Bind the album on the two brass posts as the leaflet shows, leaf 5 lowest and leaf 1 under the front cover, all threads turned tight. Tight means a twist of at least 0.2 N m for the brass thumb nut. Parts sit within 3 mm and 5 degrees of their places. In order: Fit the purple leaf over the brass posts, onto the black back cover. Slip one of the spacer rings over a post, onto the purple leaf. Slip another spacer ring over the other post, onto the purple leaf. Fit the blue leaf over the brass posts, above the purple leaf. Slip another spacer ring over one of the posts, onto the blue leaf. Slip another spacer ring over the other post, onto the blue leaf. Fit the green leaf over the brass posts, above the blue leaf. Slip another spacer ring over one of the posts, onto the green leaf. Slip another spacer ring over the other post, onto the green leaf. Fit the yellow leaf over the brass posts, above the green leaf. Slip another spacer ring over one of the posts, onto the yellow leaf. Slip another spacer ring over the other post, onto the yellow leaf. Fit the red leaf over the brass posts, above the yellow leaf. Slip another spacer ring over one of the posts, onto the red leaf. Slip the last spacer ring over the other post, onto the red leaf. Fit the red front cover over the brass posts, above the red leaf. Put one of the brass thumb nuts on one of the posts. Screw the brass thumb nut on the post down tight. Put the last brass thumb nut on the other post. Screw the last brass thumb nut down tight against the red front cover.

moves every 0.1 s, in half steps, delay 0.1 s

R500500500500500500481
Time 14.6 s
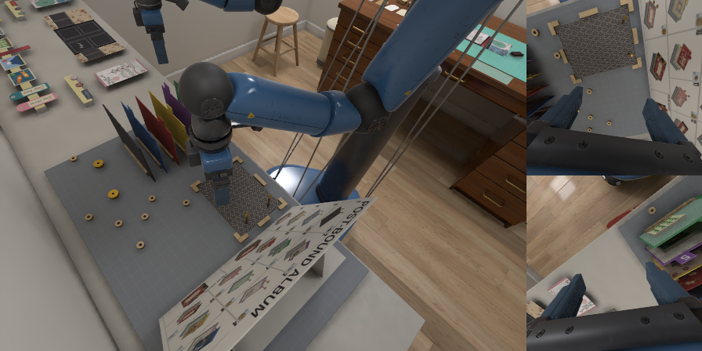C555 R432618444500600500530500404094e509576457 L484618328500600500530500404094e557583352

R503494497496502501500
R509484494492506502500
R518468488483516504500
R530444478469526508500
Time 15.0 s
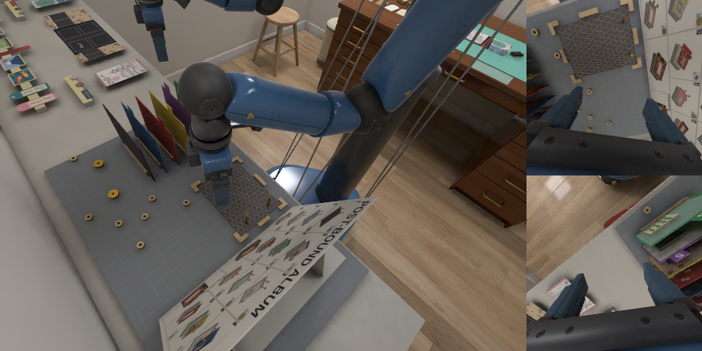C555 R433615443499600495526496404080e510577457 L484618328500600500530500404094e557583352

R540424472459534510500
R547412466451538510500
R551404463446538505500
R553400463445534501500
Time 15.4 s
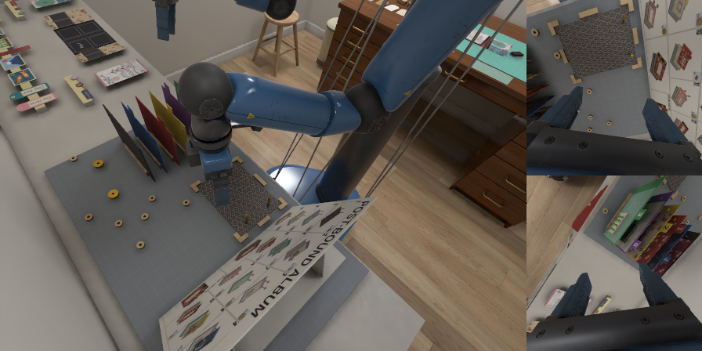C555 R442598436486593465502465406075e519581461 L484618328500600500530500404094e557583352

R553400463446530499500
R551398463448524496500
R553398465447518492500
R556398466448514490500
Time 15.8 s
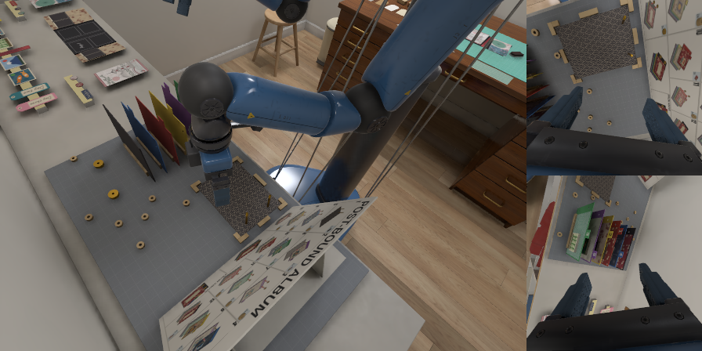C555 R455573427476569432481428433075e530584464 L484618328500600500530500404094e557583352

R552402469454510488500
R549412472458504489500
R536432477469500491500
R521458487482500492500
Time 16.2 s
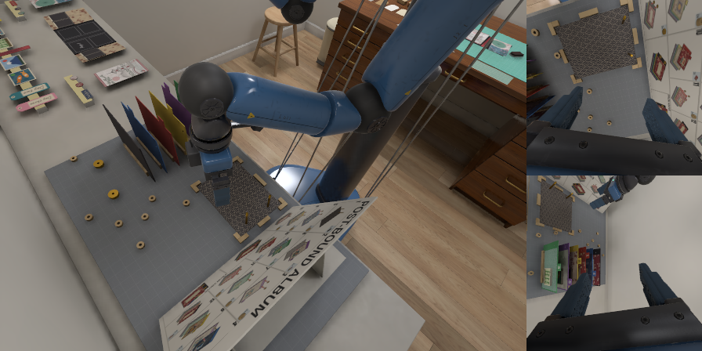C555 R465555422476550417473414456075e532585465 L484618328500600500530500404094e557583352

R509480494491500496500
hold
hold
hold
B500499501
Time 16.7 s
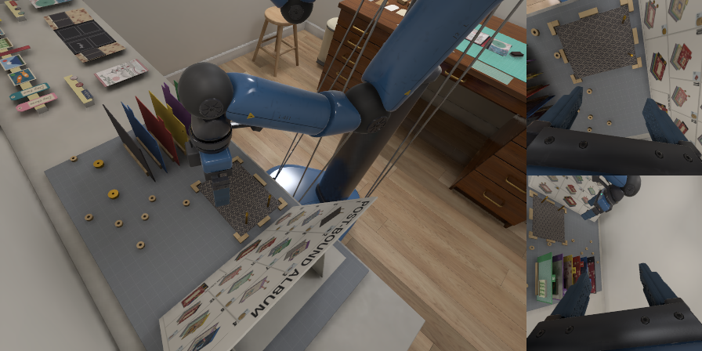C555 R466551420477546414471412461075e532585465 L484618328500600500530500404094e557583352

B503496510
B508489524
B514482539
B518476552
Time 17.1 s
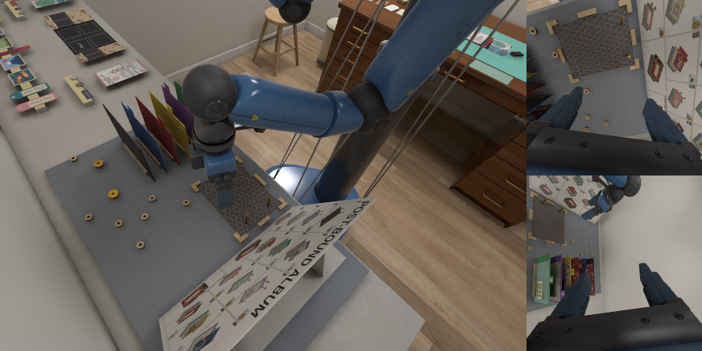C555 R465551416481546413473412460075e525585465 L487618325500600500534500406094e557583353

B521472561
B523469566
B523469568
B522472565
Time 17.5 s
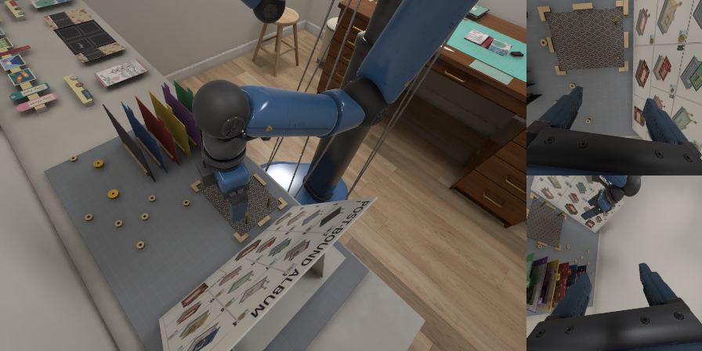C555 R454551404496545411480412456075e508585462 L491618318500600500549500413094e557583357

B520475558
B516479547
B511485535
B506492519
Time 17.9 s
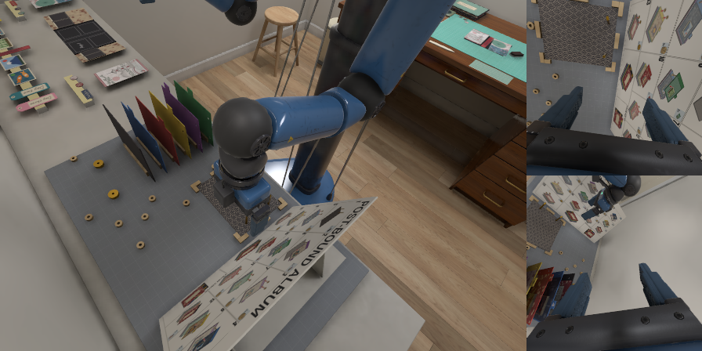C555 R445552387514546412489412453075e487585455 L499618310500600500565500424094e556583361

R507496502498500500500
hold
hold
hold
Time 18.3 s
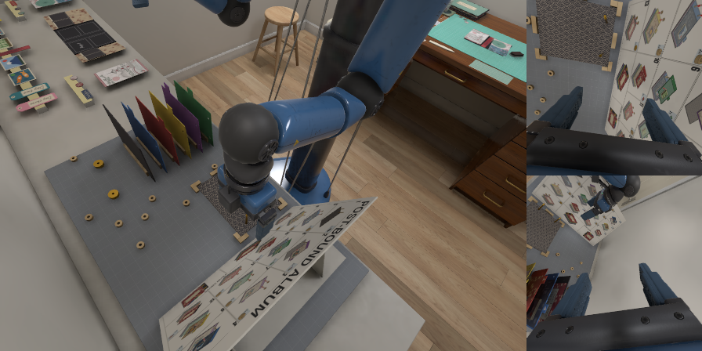C555 R446551386515545412490412453075e487585454 L500618309500600500567500426094e556583361

hold
hold
hold
hold
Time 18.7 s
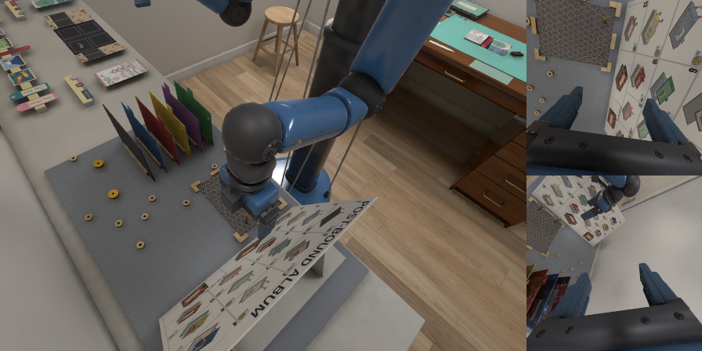C555 R445551385515545412490412453075e487585454 L500618309500600500567500426094e556583361

hold
hold
R502502500 L500502500
R500514500e500514500 L500514500e500514500
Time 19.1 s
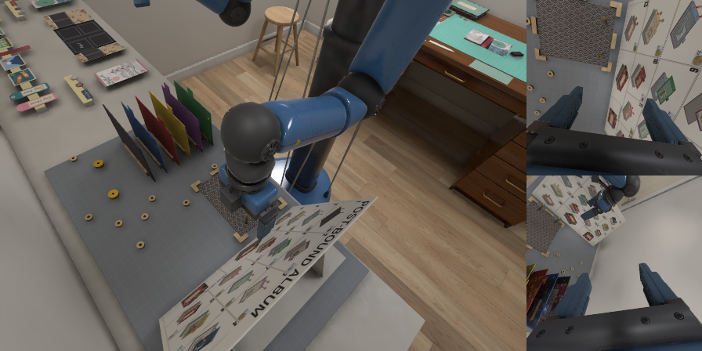C555 R446551386515545412490412454075e487585454 L500618309500600500567500426094e556583361

R498528500e498530500 L500528500e500530500
R498540500e500540500 L500540500e500540500
R500550500e507542502 L500550500e502542501
R502548500e507542502 L500550500e502542501
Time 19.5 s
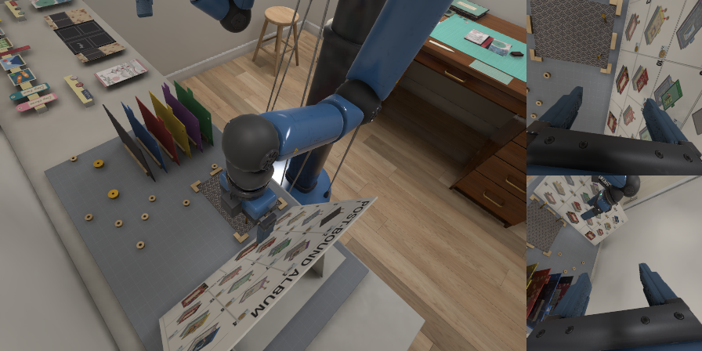C555 R445557386515545412490412453075e487590454 L500624309500600500567500426094e556588361

R502542500e502540501 L500542500e500540500
R500538500e500540500 L500536500e500540500
R500538500e498540499 L500536502e500540500
R500538500e498540499 L500538500e500540500
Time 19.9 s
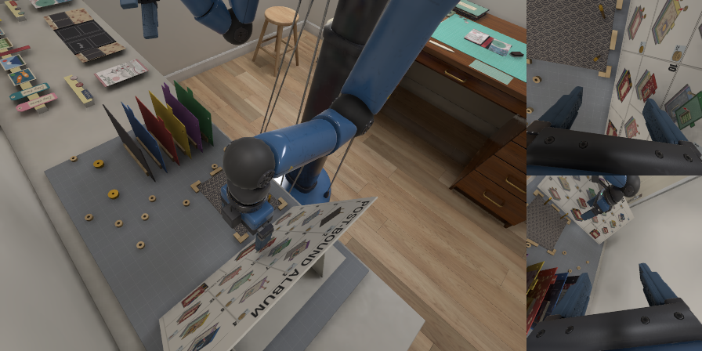C555 R446568385515545412490412454075e488600455 L500634309500600500567500426094e556597362

R500538502e500540500 L500540500e500540500
R500532502e496538499 L500534500e500540498
R500522498e489534497 L502532500e500536500
hold
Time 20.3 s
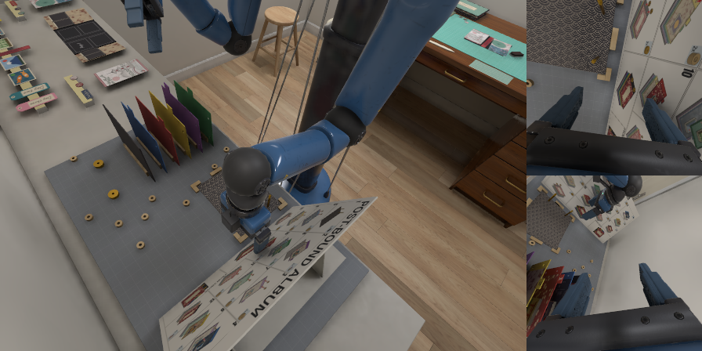C555 R446576387515545412490412454075e488609455 L500640310501600499567498426093e555606361

hold
hold
hold
hold
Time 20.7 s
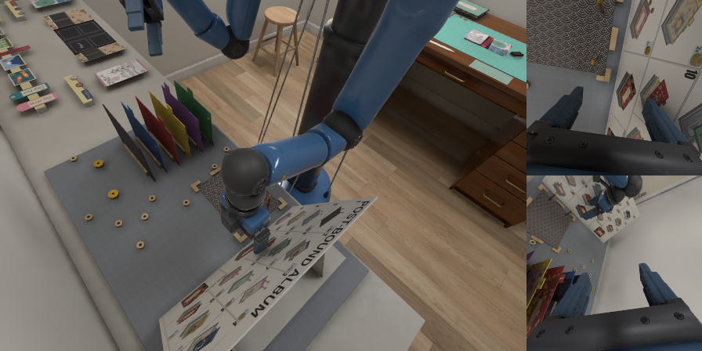C555 R445577386515545412490412454075e487611454 L500641309502600498567497426093e555608361

L498518507508496506460
L493516520511490512460
L480510546519476518460
L464496572523464525500
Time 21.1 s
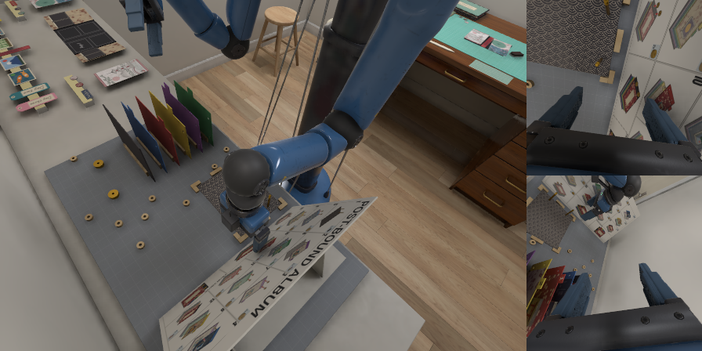C555 R445577386515545412490412454075e487611454 L499643312499600501569501428094e556609362

L455488593529456526460
L451486602535450526460
L451486602543448523460
L450486601547450517468
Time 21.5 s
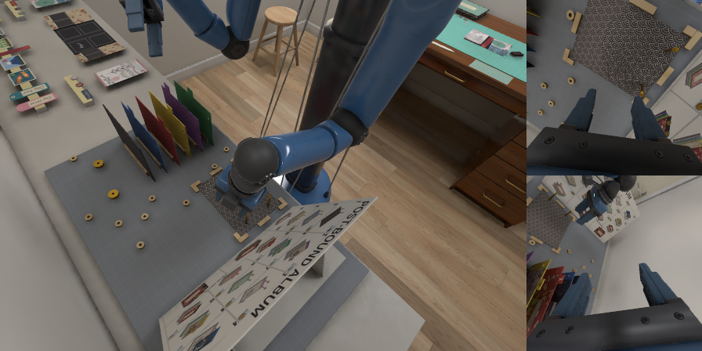C555 R446577386515545412490412454075e486611454 L490641330476596518586529458054e562611368

L452484598552452512500
L455484595557452507500
L457484595560454502500
L457484595562458500500
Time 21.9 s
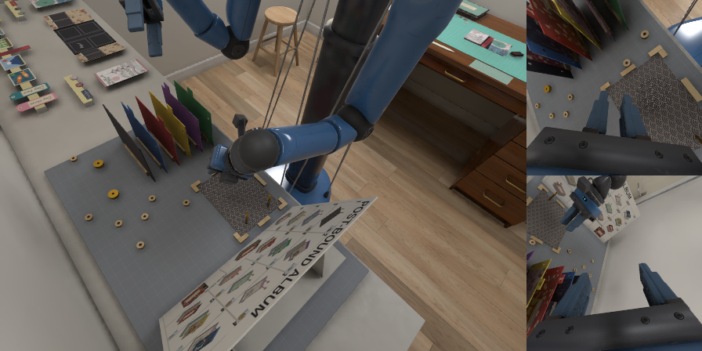C555 R445577385515545412490412453075e486611454 L480638352457581540590544507022e567612374

L459484592565460495500
L461484587566462490500
L465486578561468487500
L469486567554474487500
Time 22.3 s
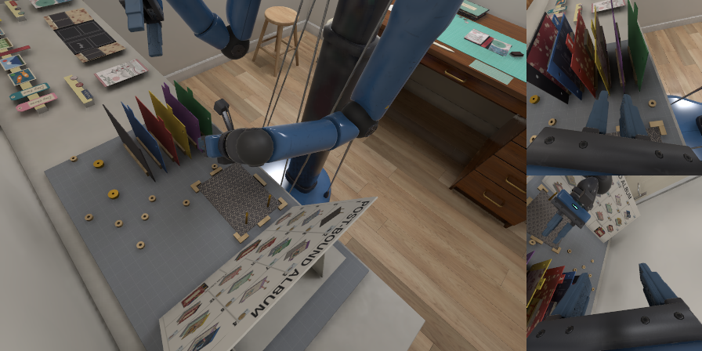C555 R445577386515545412490412453075e487611454 L471634373445559559582524552022e572612377

L478490546539482491500
L490496525521490495500
L497498511
L499500502
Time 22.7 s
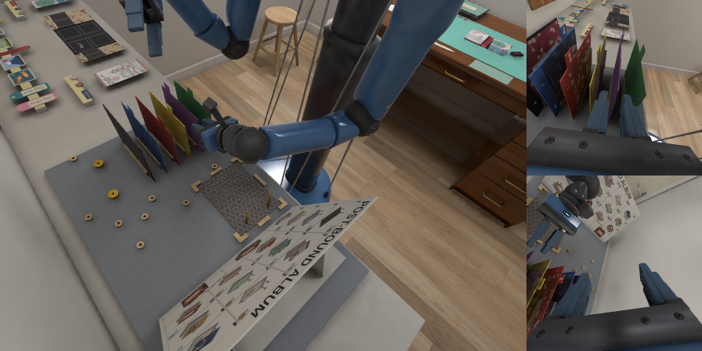C555 R445577386515545412490412453075e487611454 L466632384440545566574500567022e573612379

hold
hold
L497500503
L495502505
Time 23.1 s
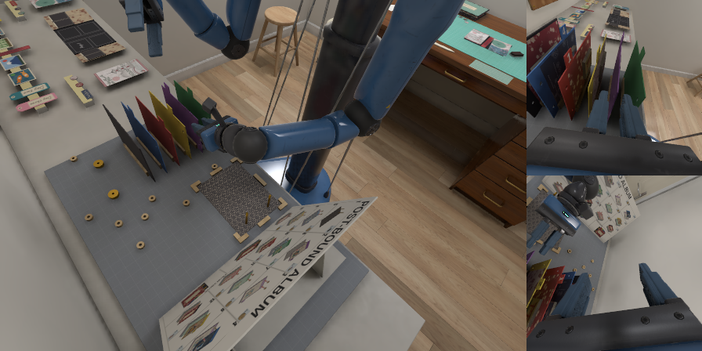C555 R445577386515545412490412453075e487611454 L466632384440545566574500567022e573612379

L490506511
L483510516
L478512522500500498500
L478514522498500499500
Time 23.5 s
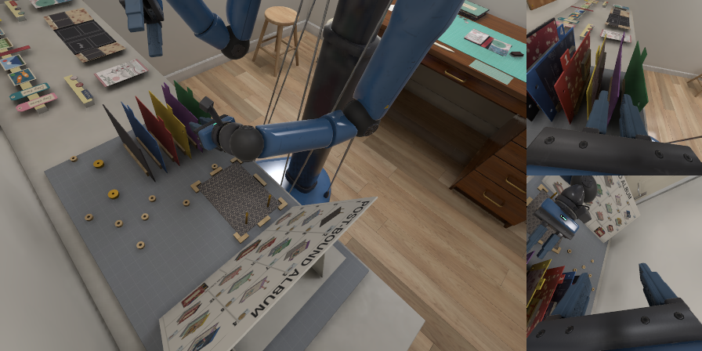C555 R445577386515545412490412453075e487611454 L463634386440545566574500567022e572612378

L480512521
L484510518
L489508513500500498500
L494504508
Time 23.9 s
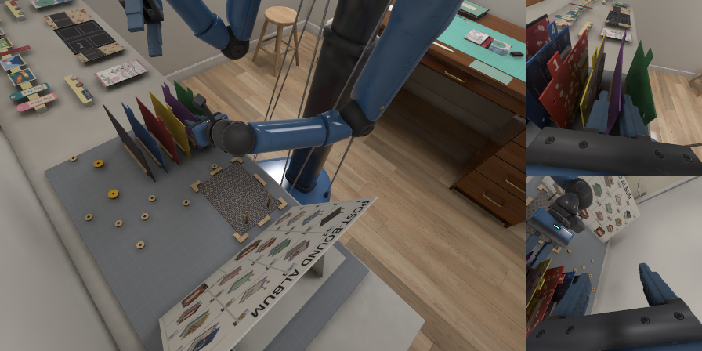C555 R445577386515545412490412453075e487611454 L459636391440546566574500567022e570612378

hold
L500500500
L500500500500500500478
hold
hold
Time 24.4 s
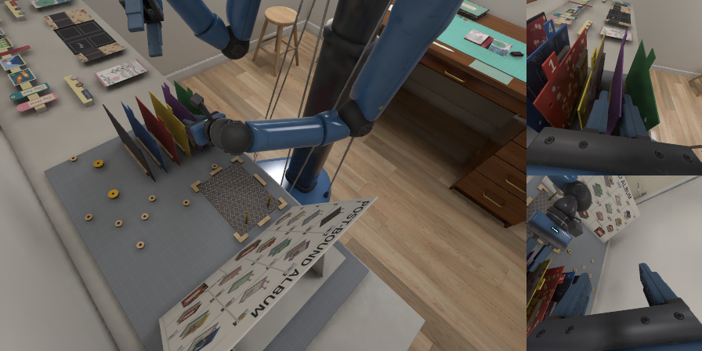C555 R445577386515545412490412453075e487611454 L458637392441547566574500567022e569612378

hold
hold
hold
hold
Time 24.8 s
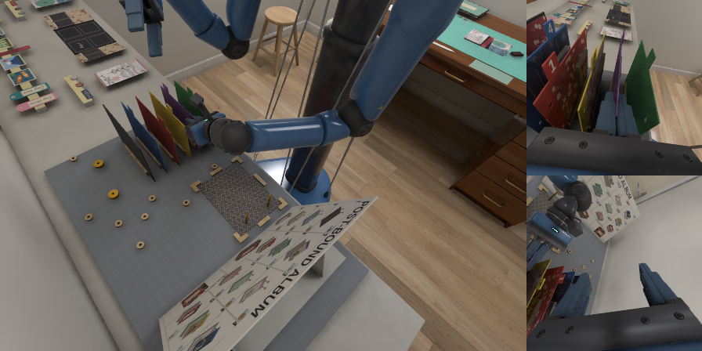C555 R445577386515545412490412453075e487611454 L458637392441547566574499567006e569612378

hold
L500494500
L501488498
L503476497
L507464494
L518462481
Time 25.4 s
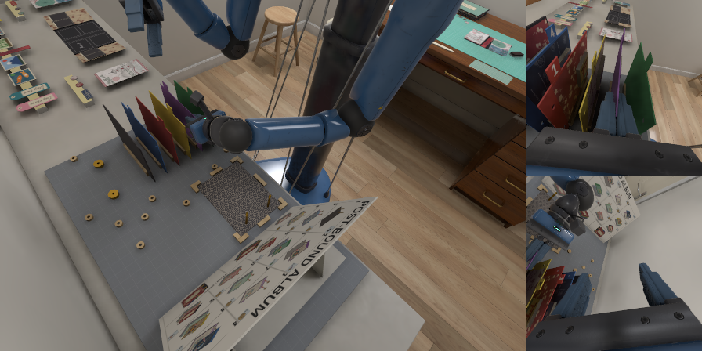C555 R445577386515545412490412453075e487611454 L458634392441547566574499567006e569612378

L533464465
L549470447
L560478434
L567480428
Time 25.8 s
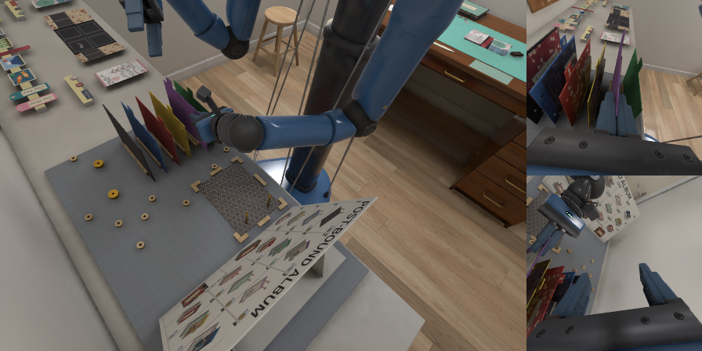C555 R445577386515545412490412454075e487611454 L467626382441547566574500567006e573612378

L569482428
L569482428500500500500
R502500500 L567478428502498500500
R505504495502500500500 L558468433509490496500
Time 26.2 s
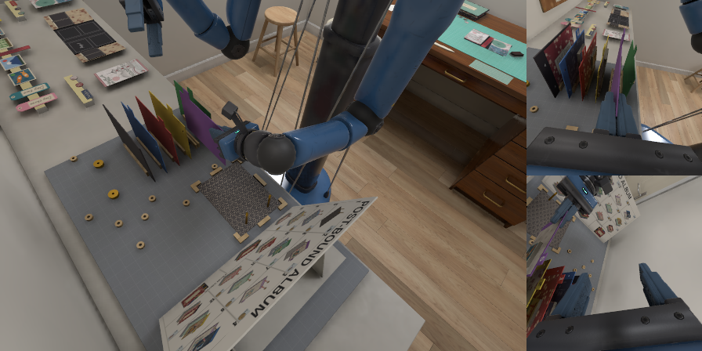C555 R445577386515545412490412454075e487611454 L482622365440546565574499568006e575612379

R514512488504500501500 L545456438518480489500
R528524473507500502500 L530436443531468484500
R542536459511500502500 L518420448542456479500
R552546450513500503500 L511422452548450478500
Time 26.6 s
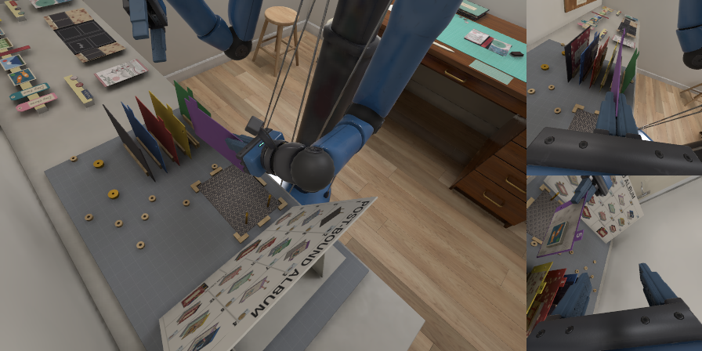C555 R449580382515548413490413451075e490611454 L491612353434542562562484577006e575612378

R557550445515500503500 L506436457550448478500
R558552443515500503500 L505470468548450478500
R556552443515500503500 L501504479542456479500
R551548448515500503500 L500518490530470487500
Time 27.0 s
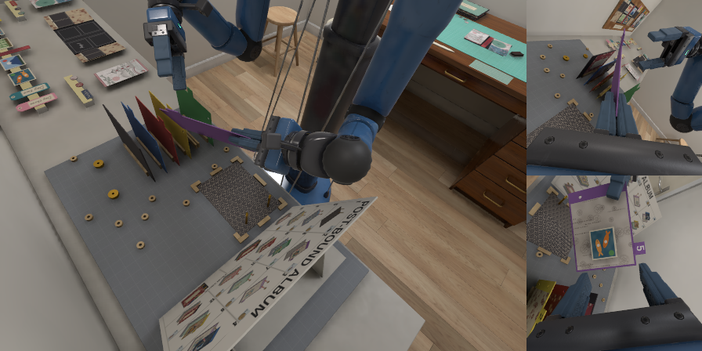C555 R461591370514557419492419441075e497612455 L492599344419535547524446581006e576612379

R545540456513498503500 L499520496515484492500
R532528470 L500512498505492497500
R517516484504500501500 L500504498502498500500
R506506492 L500500500
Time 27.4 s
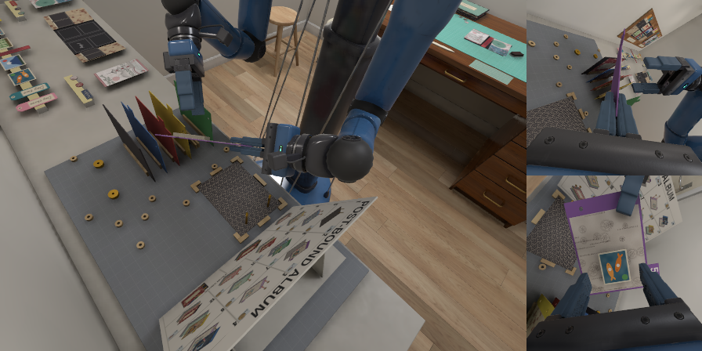C555 R471601360513565425494425434075e500612454 L492603342415535539507434575006e578612384

hold
hold
hold
hold
R501502498
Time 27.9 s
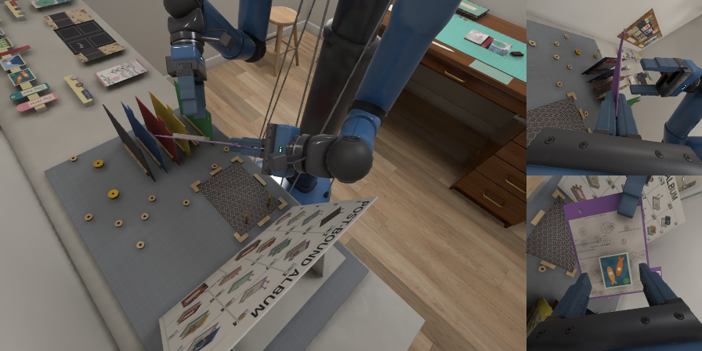C555 R471601359513566426494426433075e500612454 L492603342415535539507434575006e578612384

R501506494
R499512486500500498500
R499518478498500499500
R500522473
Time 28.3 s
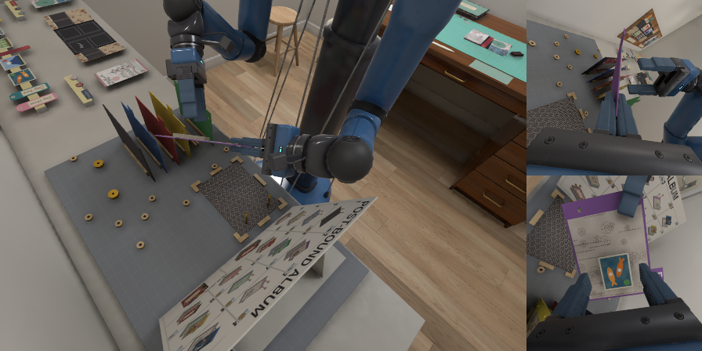C555 R471603357514565426493426433075e499612454 L492603342415535539507434575006e578612384

R500522475
R499518480
R499512486500500498500
R500506490
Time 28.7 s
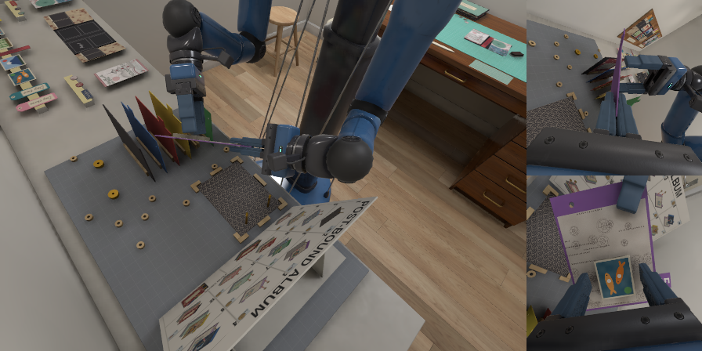C555 R471607352514565425493425434075e499612453 L492603342415535539507434575006e578612384

R499504496
R500502500
hold
R500500500500500500476
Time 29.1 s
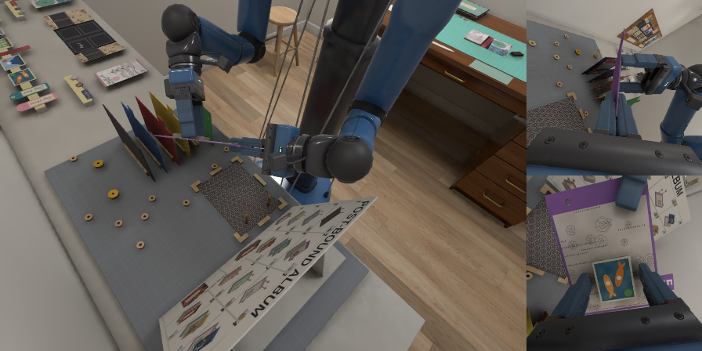C555 R471609350514564425493425434075e499612452 L492603342415535539507434575006e578612384

hold
hold
hold
hold
hold
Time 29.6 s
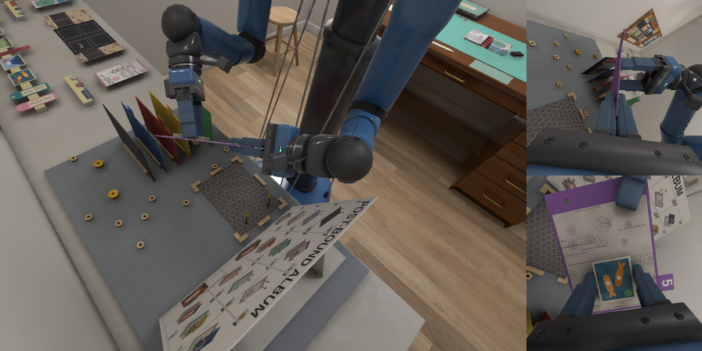C555 R471609350514564425493425434056e499612452 L492603342415535539507434575006e578612384

hold
R502500500500500500494
hold
hold
L500500500500500500518
hold
R500498500
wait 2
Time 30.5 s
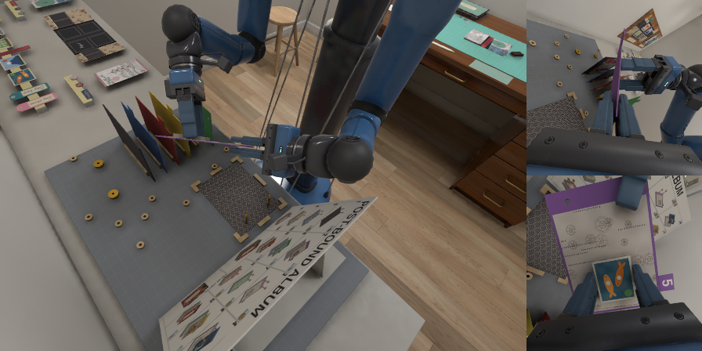C555 R471609350514565425493425434055e499612452 L492603342415535539507434575018e578612384

hold
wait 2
L506496499
L515492494
L532488486
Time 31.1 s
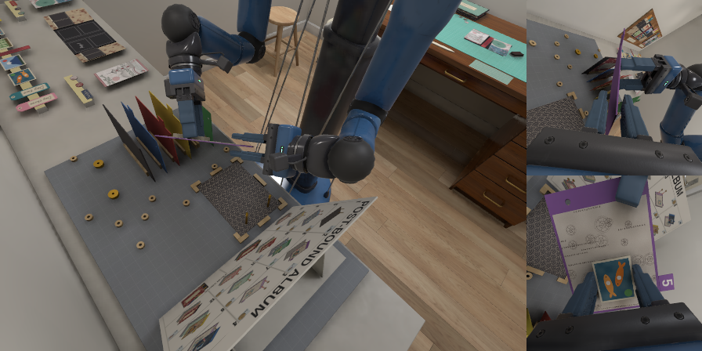C555 R471609350514565425493425434055e499612452 L493603342415535539507434575024e578612384

R500502502 L546484479496500499500
R502508501504504499500 L551492473485502496500
R507516502511510495500 L551506471473506492540
R514536507524520488500 L544522469458508488540
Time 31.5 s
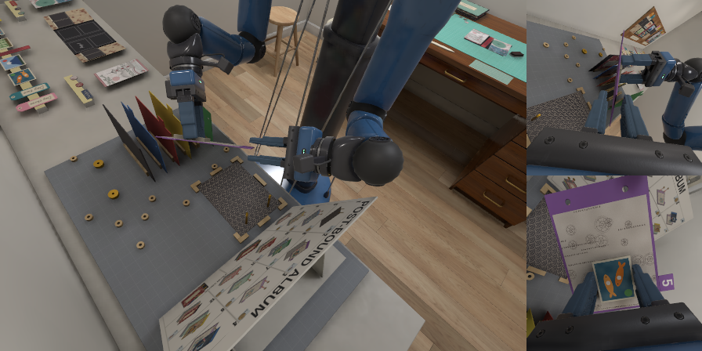C555 R471611351513567427489428432055e499612452 L505601336417542537507442581024e577612382

R517556510535530483500 L537536466445510485540
R524568513542538479500 L535542467440512482540
R526574514548542478500 L535542467438510480540
R528576516550544478500 L535542467438510480540
